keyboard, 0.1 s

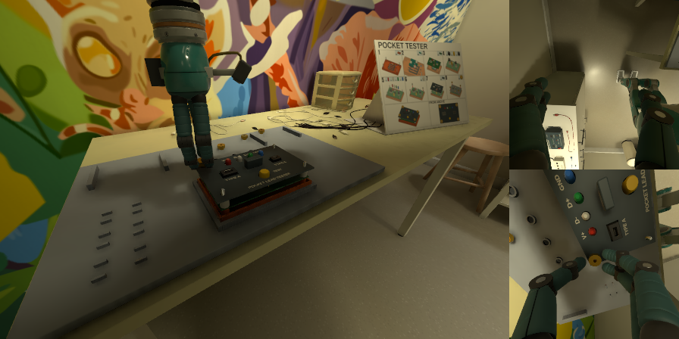R -86 129 264, 1 100 -3, 20 -3 -98, 23, tips 0 -20 145, 12 20 146, -12 19 147. L -557 -179 -147, 0 100 0, 86 0 52, 126, tips 0 75 145, 12 -74 147, -12 -74 147. Base. Head -31 31. Camera 207, 0 51 86, 100 0 0

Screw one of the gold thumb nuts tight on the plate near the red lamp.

R> q13
